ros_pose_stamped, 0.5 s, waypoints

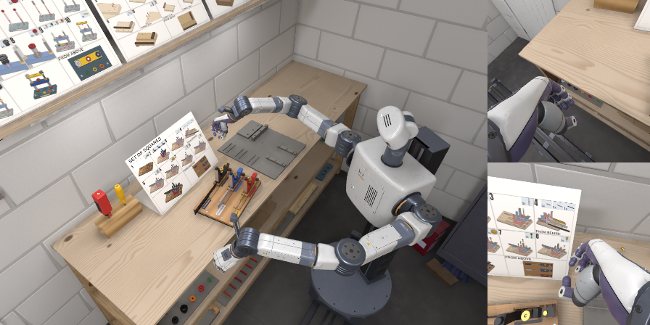R 565 -566 183, 38 26 -89, 29 -95 -15, 11, tips 17 28 107, 18 65 108, 6 43 74, -10 40 66, -21 39 60. L 735 -4 89, -26 -33 -91, -97 9 24, 18, tips 15 -31 124, 21 -64 125, 4 -63 125, -12 -64 122, -27 -66 110. Base. Camera 939 652 1253, -28 -66 -70, -92 39 -1
right_pose: {position: {x: 0.5647, y: -0.5662, z: 0.1833}, orientation: {x: -0.964, y: -0.126, z: -0.211, w: 0.106}}
right_gripper: {position: 0.0109}
right_thumb: {thumb_x: 0.0174, thumb_y: 0.0284, thumb_z: 0.1066}
right_index: {index_x: 0.0176, index_y: 0.0654, index_z: 0.1080}
right_middle: {middle_x: 0.0060, middle_y: 0.0432, middle_z: 0.0740}
right_ring: {ring_x: -0.0097, ring_y: 0.0401, ring_z: 0.0662}
right_little: {little_x: -0.0213, little_y: 0.0392, little_z: 0.0598}
left_pose: {position: {x: 0.7347, y: -0.0040, z: 0.0889}, orientation: {x: 0.675, y: -0.705, z: 0.031, w: 0.213}}
left_gripper: {position: 0.0179}
left_thumb: {thumb_x: 0.0148, thumb_y: -0.0306, thumb_z: 0.1242}
left_index: {index_x: 0.0208, index_y: -0.0636, index_z: 0.1254}
left_middle: {middle_x: 0.0036, middle_y: -0.0634, middle_z: 0.1251}
left_ring: {ring_x: -0.0122, ring_y: -0.0636, ring_z: 0.1219}
left_little: {little_x: -0.0272, little_y: -0.0658, little_z: 0.1097}
base: {forward: 0.0000, left: 0.0000, turn_left: 0.000}

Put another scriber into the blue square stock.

right_pose: {position: {x: 0.4805, y: -0.7291, z: 0.1184}, orientation: {x: -0.993, y: 0.004, z: -0.080, w: 0.082}}
right_gripper: {position: 0.0110}
right_thumb: {thumb_x: 0.0174, thumb_y: 0.0286, thumb_z: 0.1060}
right_index: {index_x: 0.0174, index_y: 0.0649, index_z: 0.1073}
right_middle: {middle_x: 0.0060, middle_y: 0.0437, middle_z: 0.0739}
right_ring: {ring_x: -0.0098, ring_y: 0.0401, ring_z: 0.0657}
right_little: {little_x: -0.0211, little_y: 0.0393, little_z: 0.0599}
left_pose: {position: {x: 0.7347, y: -0.0039, z: 0.0889}, orientation: {x: 0.675, y: -0.706, z: 0.031, w: 0.212}}
left_gripper: {position: 0.0183}
left_index: {index_x: 0.0208, index_y: -0.0644, index_z: 0.1251}
left_little: {little_x: -0.0272, little_y: -0.0660, little_z: 0.1098}
base: {forward: 0.0001, left: 0.0000, turn_left: 0.000}
